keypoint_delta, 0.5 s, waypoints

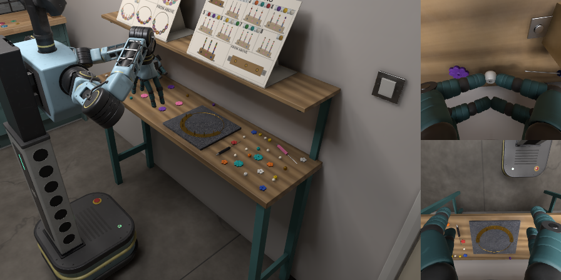R -226 635 1163, -1 100 0, -67 -1 74, 112, tips 19 -66 131, 19 66 131, -19 66 131, -19 -66 131. L -261 865 1792, 35 90 24, -56 0 83, 10, tips 19 12 109, 19 -13 109, -19 -7 108, -19 7 108. Base. Camera 1706, 0 58 81, 100 -1 0

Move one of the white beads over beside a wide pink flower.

R499500500501499500501500500r500500500 L417501453496500500489500518t500497498i500506497m500504497r500496497 B500500500
